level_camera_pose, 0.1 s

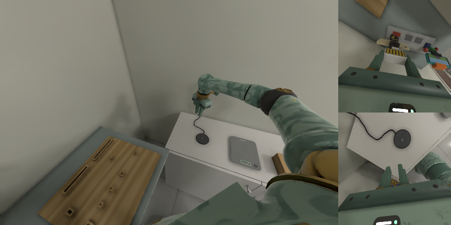R 185 476 529, -1 100 0, 49 1 -87, 20. L -645 398 -31, -4 100 -1, 1 -1 -100, 55. Base. Camera 1525, 0 67 74, 100 0 0
R546619382499600500549501413020 L339599242496600499501499400055 B500500500

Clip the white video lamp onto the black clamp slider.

L339603243495600499500499400045
